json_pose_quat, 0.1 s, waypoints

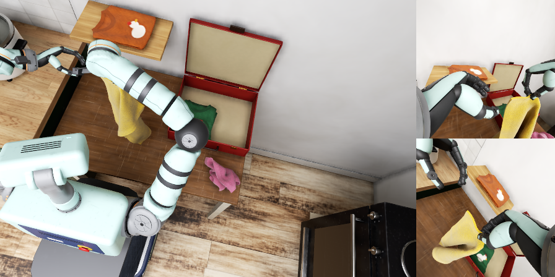R 433 -17 1271, -20 -4 -98, 96 17 -20, 0, tips 16 39 102, 17 47 105, 4 45 104. L 448 116 1274, -3 -86 -51, -100 4 -1, 37, tips 13 -15 105, 17 -64 105, 3 -64 106. Base. Camera -6 -322 2036, 40 -2 -92, 23 -97 12
{"right": {"position": [0.433, -0.017, 1.271], "rotation": [0.065, -0.639, -0.763, 0.078], "gripper": 0.000, "thumb": [0.016, 0.039, 0.102], "index": [0.017, 0.047, 0.105], "middle": [0.004, 0.045, 0.104]}, "left": {"position": [0.448, 0.116, 1.274], "rotation": [0.354, 0.600, -0.630, 0.344], "gripper": 0.037, "thumb": [0.013, -0.015, 0.105], "index": [0.017, -0.064, 0.105], "middle": [0.003, -0.064, 0.106]}, "base": [0.000, 0.000, 0.000]}

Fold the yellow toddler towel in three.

{"right": {"position": [0.436, -0.017, 1.272], "rotation": [0.065, -0.641, -0.761, 0.074], "thumb": [0.017, 0.061, 0.089], "index": [0.016, 0.028, 0.096], "middle": [0.004, 0.039, 0.101]}, "left": {"position": [0.449, 0.110, 1.278], "rotation": [0.360, 0.604, -0.614, 0.359], "gripper": 0.036, "middle": [0.003, -0.063, 0.106]}}
